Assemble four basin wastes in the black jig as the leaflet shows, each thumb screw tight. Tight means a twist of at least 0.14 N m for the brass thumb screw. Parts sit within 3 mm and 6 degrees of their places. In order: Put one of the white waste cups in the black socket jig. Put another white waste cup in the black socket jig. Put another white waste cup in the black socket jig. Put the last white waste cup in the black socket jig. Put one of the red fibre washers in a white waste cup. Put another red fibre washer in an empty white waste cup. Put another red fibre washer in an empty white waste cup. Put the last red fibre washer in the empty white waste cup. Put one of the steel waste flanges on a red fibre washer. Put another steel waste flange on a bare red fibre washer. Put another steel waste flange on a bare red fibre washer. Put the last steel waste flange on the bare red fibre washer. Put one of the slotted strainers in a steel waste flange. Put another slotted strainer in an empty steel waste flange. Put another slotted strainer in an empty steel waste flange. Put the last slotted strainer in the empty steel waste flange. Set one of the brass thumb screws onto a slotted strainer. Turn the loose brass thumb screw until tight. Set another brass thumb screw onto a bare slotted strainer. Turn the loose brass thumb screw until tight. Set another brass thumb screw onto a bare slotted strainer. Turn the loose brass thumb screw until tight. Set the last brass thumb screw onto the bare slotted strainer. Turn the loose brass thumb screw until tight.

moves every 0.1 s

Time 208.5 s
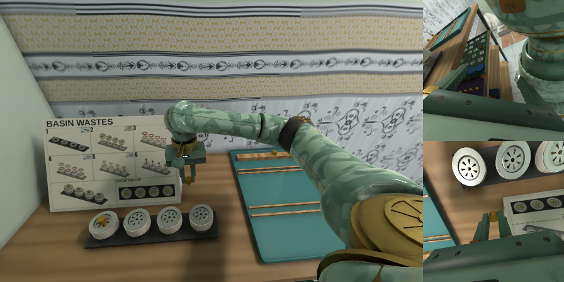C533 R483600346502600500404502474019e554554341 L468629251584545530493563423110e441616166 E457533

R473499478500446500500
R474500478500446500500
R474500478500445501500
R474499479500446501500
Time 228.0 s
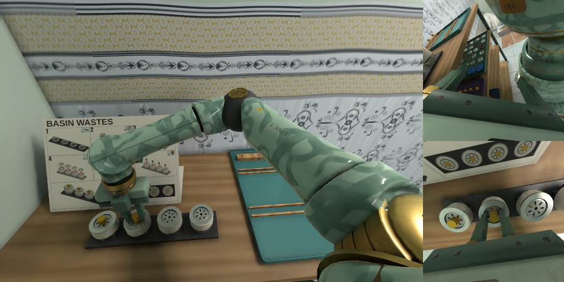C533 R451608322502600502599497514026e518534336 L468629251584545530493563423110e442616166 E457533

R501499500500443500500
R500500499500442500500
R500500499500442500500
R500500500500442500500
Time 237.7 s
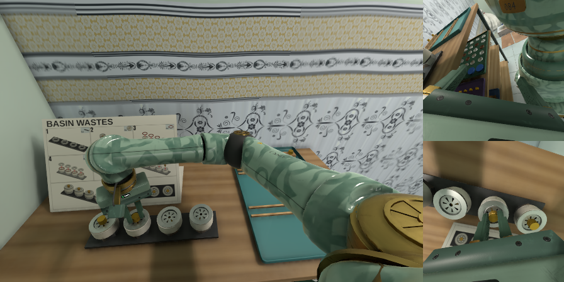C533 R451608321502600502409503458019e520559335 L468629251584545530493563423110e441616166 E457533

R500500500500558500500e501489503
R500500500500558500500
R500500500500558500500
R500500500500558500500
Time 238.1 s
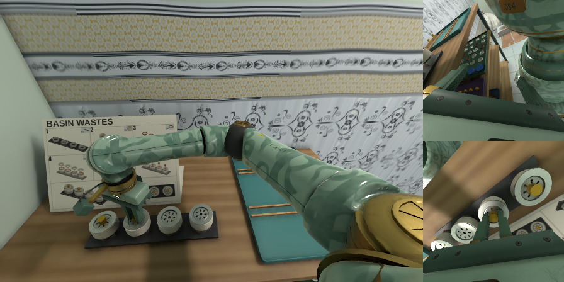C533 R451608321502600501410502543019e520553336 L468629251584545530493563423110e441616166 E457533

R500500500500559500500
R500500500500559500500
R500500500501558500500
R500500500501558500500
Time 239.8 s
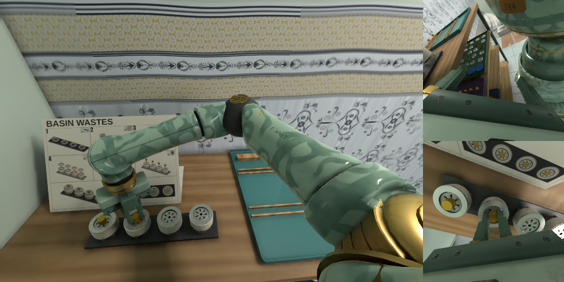C533 R451608321502600502581497559027e519538337 L468629251584545530493563423110e441616166 E457533

hold
hold
R501496500
R501489500
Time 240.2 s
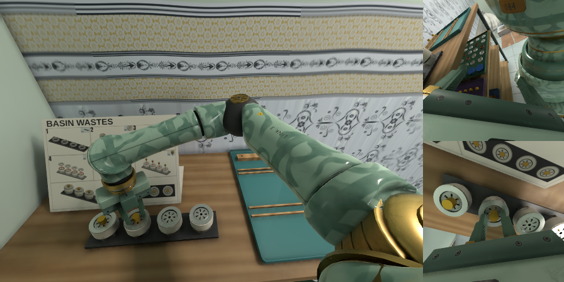C533 R451608321502600501581497559029e519538337 L468629251584545530493563423110e442616166 E457533

R500484500
R500483500
R500487500
R500493500
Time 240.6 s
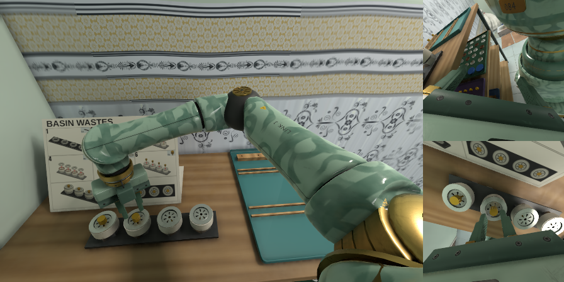C533 R451601321502600502581497558029e519534337 L468629251584545530493563423110e442616166 E457533

hold
hold
B499499500
B494493501
B487485503
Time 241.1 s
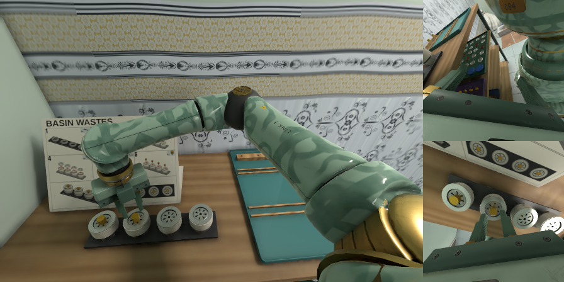C533 R451601321503600501581497558029e520534337 L469629251584545530493563423110e443615166 E457533

B481478505
B476471507
B471466508
B469464508
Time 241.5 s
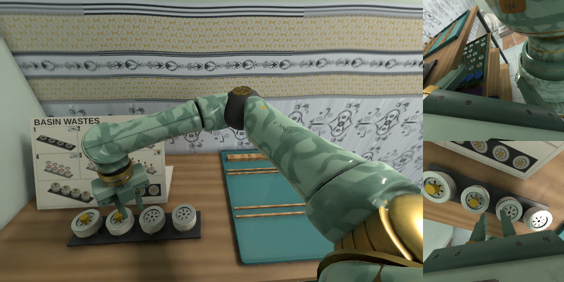C533 R451601321503600502581497558029e522534337 L468629251584545530493563423110e445616166 E457533

B469463508
B471465508
B475470507
B480477505
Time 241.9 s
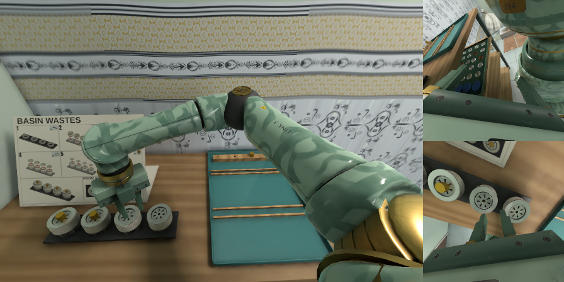C533 R451601321502600501581497559029e519534336 L468629251584546530493563423110e441616166 E457533

B486484504
hold
hold
hold
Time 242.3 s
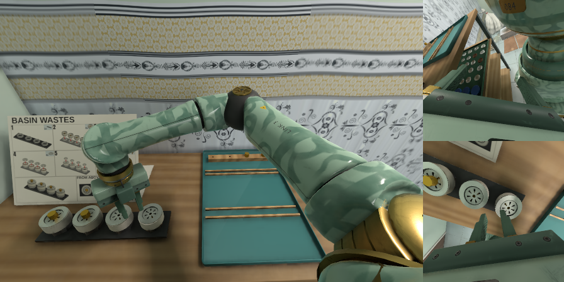C533 R451601321502600501581497559029e519534337 L468629251584545530493563423110e442616166 E457533

hold
hold
R507495506500503500500
R515493513500507500500
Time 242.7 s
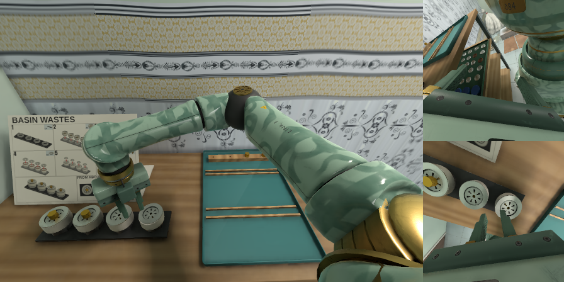C533 R451601322502600501581497558029e520533337 L468629251584545530493563423110e441616166 E457533

R527495523500514500500
R536500531500520500500
R539503535500523500500
R539503535500523500500
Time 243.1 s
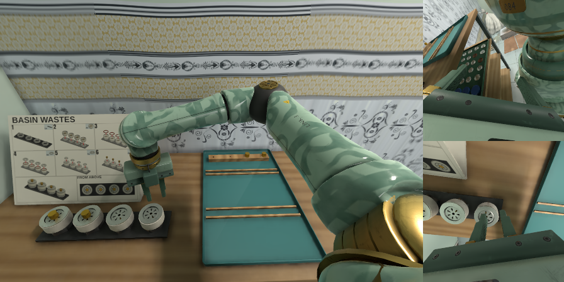C533 R466600334502600501594498533029e536532341 L468629251584545530493563423110e442616166 E457533

R540502534500523500500
R540502534500523499500
R540503535500523499500
R539503535500523500500
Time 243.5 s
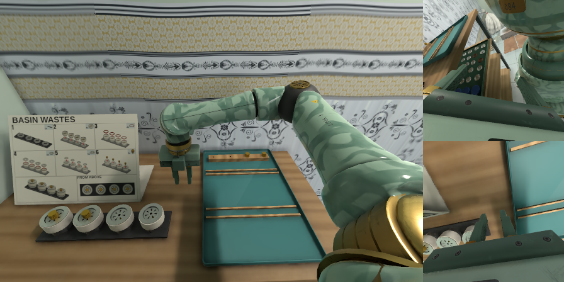C533 R481601347502600500600498503029e553532342 L468629251584545530493563423110e441616166 E457533

R540503535500522500500
R540502535501520499500
R540502535501513499500
R540502535500507500500
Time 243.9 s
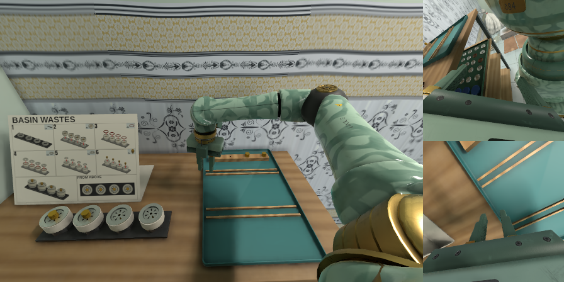C533 R501602364502600500596498470029e567534340 L468629251584545530493563423110e442616166 E457533

R539502535
R539503535
R539503534
R540504534
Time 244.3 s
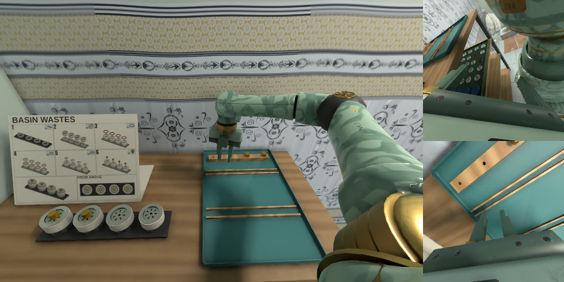C533 R517604377502600499595498468029e576537337 L468629251584545530493563423110e442616166 E457533

R540504535
R539503535
R539503535
R537503533e495502502
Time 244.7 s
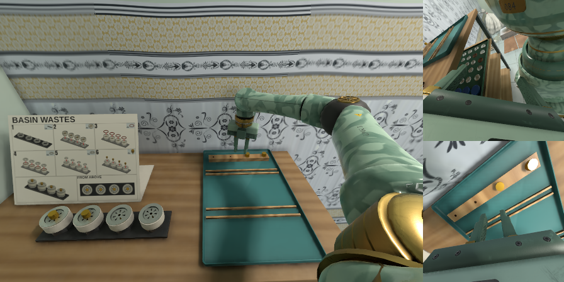C533 R534605392502600498595498468029e577540337 L468629251584545530493563423110e441616166 E457533

R528507525e493500502
R517510516e493502502
R507507507e496503501
hold
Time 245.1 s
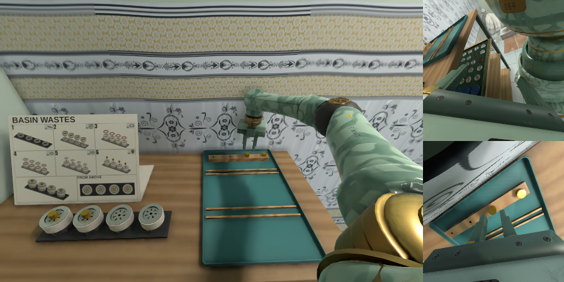C533 R545609402502600498595498468029e574541338 L468629251584545530493563423110e441616166 E457533

R499500500501500499500
hold
hold
R499508500
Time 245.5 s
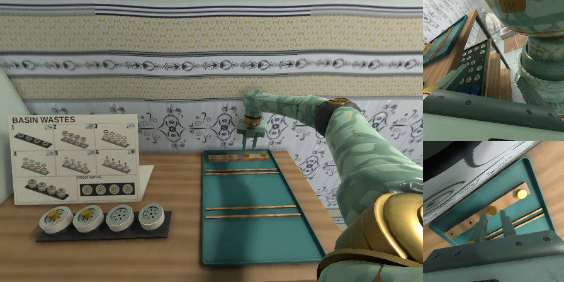C533 R545609402503600499595497468029e574541338 L468629251584545530493563423110e441616166 E457533

R499517501
R499518501
R499513500
R500507499
